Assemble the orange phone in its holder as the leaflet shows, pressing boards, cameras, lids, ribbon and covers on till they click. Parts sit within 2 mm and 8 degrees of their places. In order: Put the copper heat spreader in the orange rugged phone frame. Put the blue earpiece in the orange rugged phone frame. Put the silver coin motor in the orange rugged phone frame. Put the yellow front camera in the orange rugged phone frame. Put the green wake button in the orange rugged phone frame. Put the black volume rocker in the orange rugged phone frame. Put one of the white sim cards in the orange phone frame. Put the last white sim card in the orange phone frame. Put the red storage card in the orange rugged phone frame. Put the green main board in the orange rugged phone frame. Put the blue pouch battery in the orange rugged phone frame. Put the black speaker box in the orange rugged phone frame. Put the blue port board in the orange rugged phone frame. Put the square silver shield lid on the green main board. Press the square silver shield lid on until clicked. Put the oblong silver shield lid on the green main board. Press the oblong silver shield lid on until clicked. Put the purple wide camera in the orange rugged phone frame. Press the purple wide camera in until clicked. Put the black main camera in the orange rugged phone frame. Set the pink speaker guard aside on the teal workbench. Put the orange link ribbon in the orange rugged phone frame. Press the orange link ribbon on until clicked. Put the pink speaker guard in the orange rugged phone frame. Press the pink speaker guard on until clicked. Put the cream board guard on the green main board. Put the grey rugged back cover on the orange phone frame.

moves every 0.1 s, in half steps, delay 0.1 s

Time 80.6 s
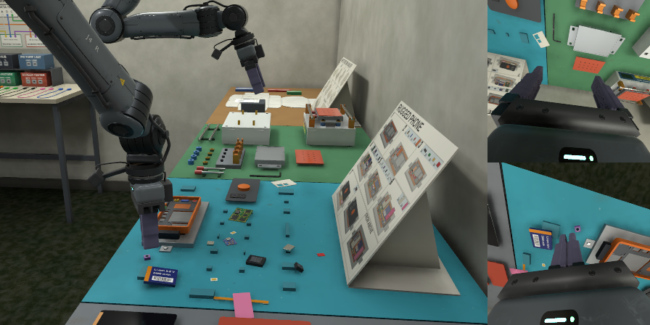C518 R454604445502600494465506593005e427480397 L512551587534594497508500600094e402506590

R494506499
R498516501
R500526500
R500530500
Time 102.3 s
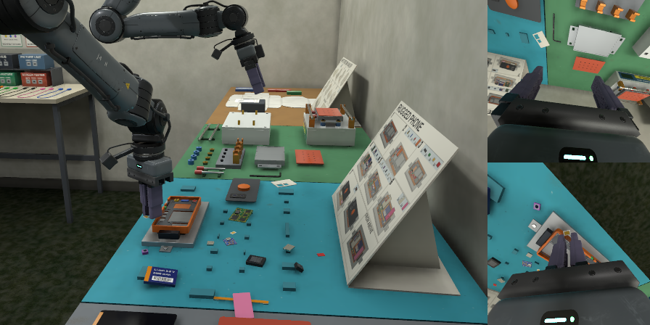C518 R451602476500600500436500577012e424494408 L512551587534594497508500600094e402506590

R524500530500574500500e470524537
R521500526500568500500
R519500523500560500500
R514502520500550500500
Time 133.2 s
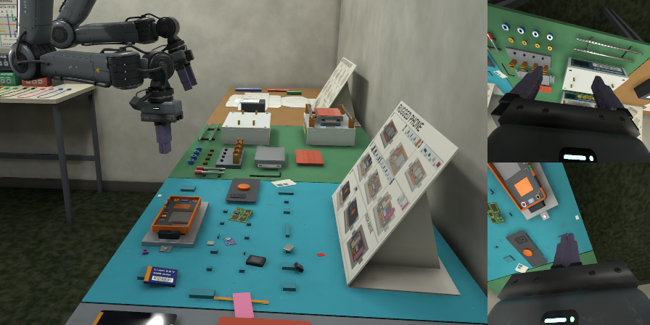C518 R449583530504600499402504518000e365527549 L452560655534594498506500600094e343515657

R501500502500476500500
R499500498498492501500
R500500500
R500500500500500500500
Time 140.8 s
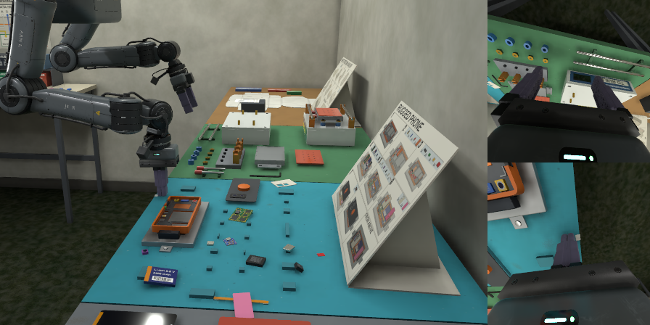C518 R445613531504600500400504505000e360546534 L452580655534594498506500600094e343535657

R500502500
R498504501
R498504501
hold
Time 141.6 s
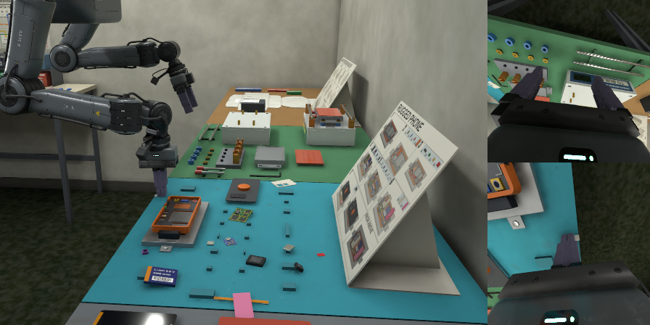C518 R444613531504600500400504505000e359546532 L452580655534594498506500600094e343535657

R497500500
hold
R503500500
R507498500
hold
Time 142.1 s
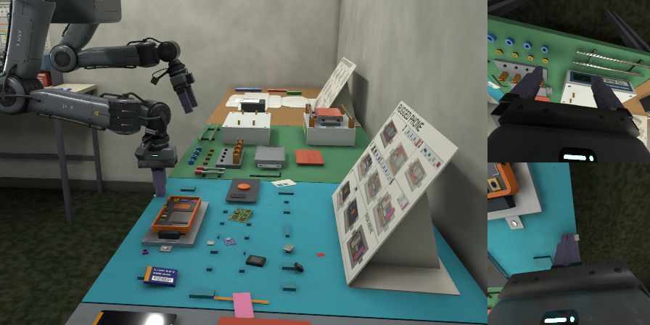C518 R444613531504600500400504505000e359546533 L452580655534594498506500600094e343535657

hold
hold
hold
Re509502496
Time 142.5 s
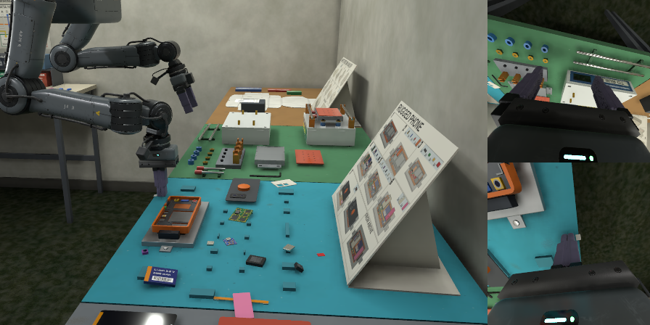C518 R445613531504600500400504505000e359546533 L452580655534594498506500600094e343535657

Re518504487
R502498499e520504480
Re521502478
Re521502475
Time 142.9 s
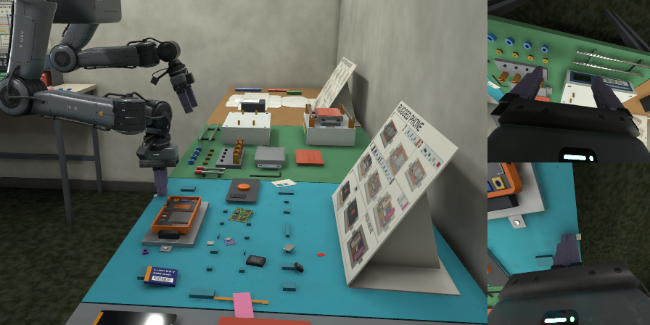C518 R445613531504600499400504505000e363547528 L452580655534594498506500600094e343535657

Re524502468
Re523500459
Re523496449
Re523492439
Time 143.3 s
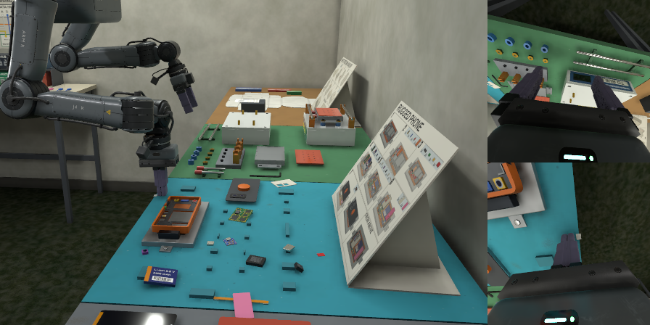C518 R445613531504600499400504505000e368547519 L452580655534594498506500600094e343535657

Re523488432
Re525482428
Re528478426
Re531474426
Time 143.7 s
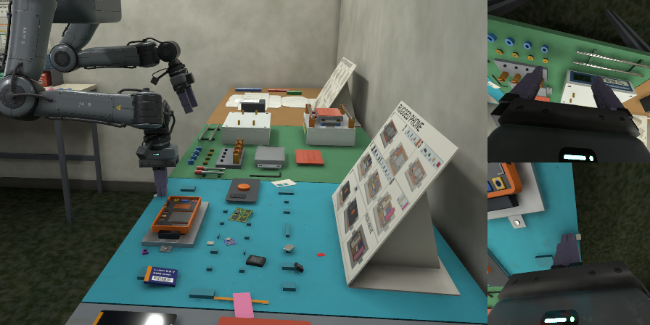C518 R445613531504600499400504505000e372544507 L452580655534594498506500600094e343535657

Re533470430
Re537466432
Re539466438
Re541464444
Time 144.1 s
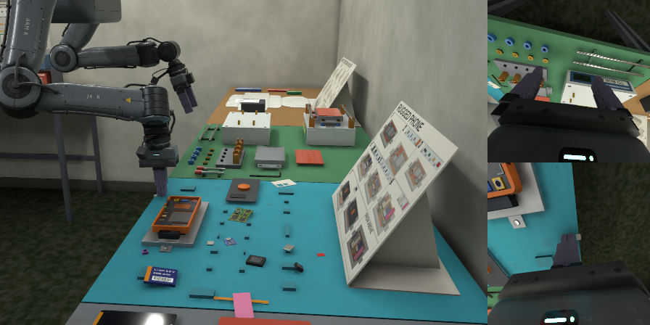C518 R445613531504600499400504505000e382536488 L452580655534594498506500600094e343535657

Re544462449
Re545462453
Re544464459
Re544464466
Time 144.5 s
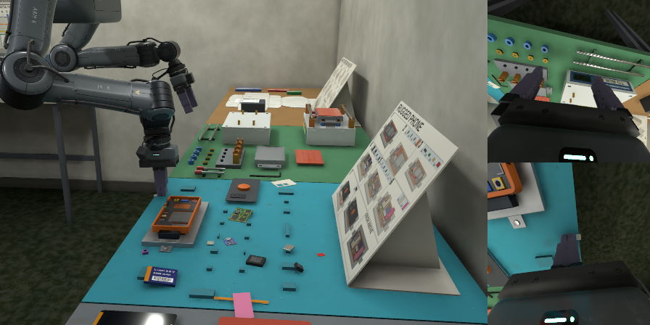C518 R445613531504600499400504505000e392528478 L452580655534594498506500600094e343535657

Re545462470
R500498500e541464475
R500490500e529474482
R500478500e518484487
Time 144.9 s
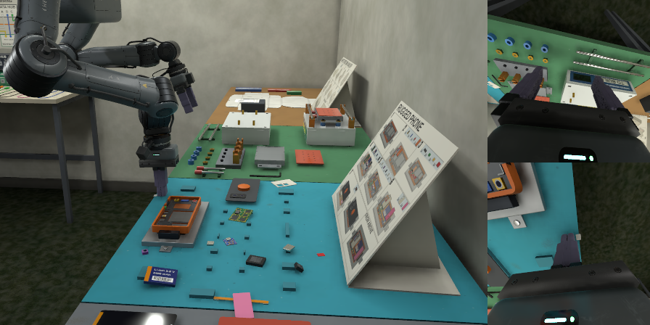C518 R445613531504600499400504505000e400521473 L452580655534594498506500600094e343534658

R498468501e511488492
R500464500
R502468499
R500476500500496500500
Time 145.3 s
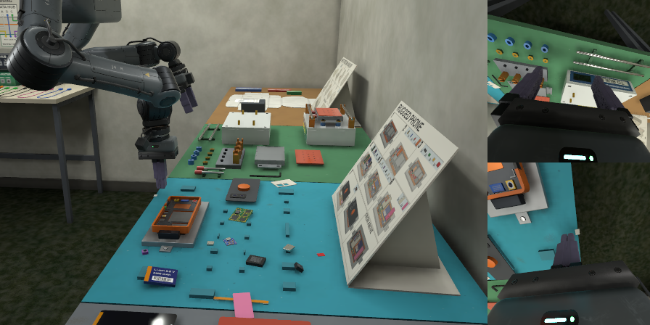C518 R445606531504600500400504505000e402518471 L452580655534594498506500600094e343534657

R498482501500488500500e515488494
R496488501498478501500e520482490
R493494500498458501500e514484492
R488500501500440503500
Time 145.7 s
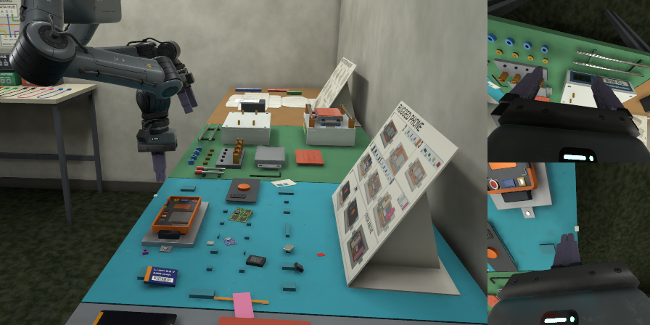C518 R444602531504600500400504491000e405515470 L452580655534594498506500600094e343535657

R486502500498426504500
R484502499497418502500
R483502500498416501500e495496496
R483502500500416503500e501492494
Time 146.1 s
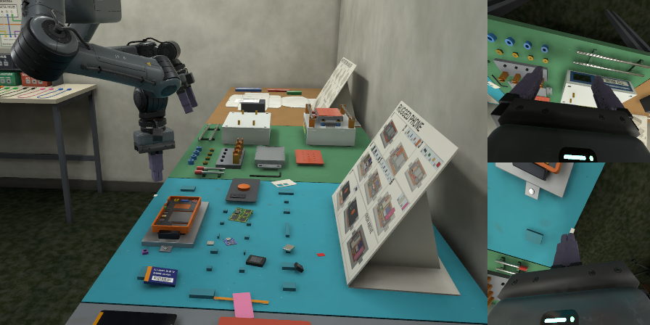C518 R441602531502600500421502438000e405514469 L452580655534594498506500600094e343535657

R484502502500416503500e507488493
R488502501500420503500e504492495
R487502499500432503500e496498498
R490502500500446500500
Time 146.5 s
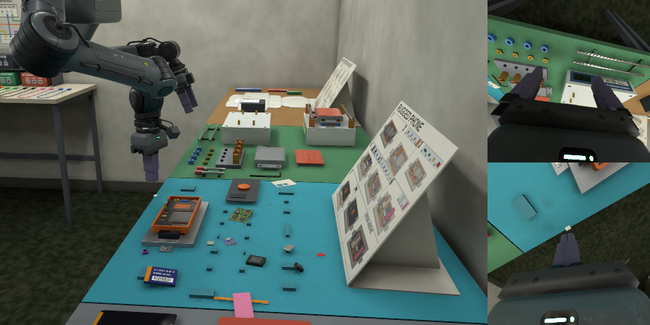C518 R438603531500600500471500404000e406512468 L452580655534594498506500600094e343534657

R494500499500466500500
R497500500500484500500e507492495
R498500501
hold
